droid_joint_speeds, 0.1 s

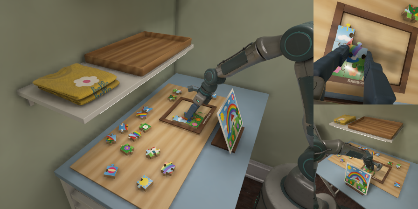R joints 7 21 111 16 27 148, 606 -40 51, 37 8 -93, 21 -98 0, 44. Torso joints 18. Base. Camera 80 747 694, 60 -59 -54, -71 -71 -1

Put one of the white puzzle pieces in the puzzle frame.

[-0.02, -0.01, 0.02, -0.01, -0.01, 0.04, 0.62, 0.000, 0.000, 0.000, 0.00]
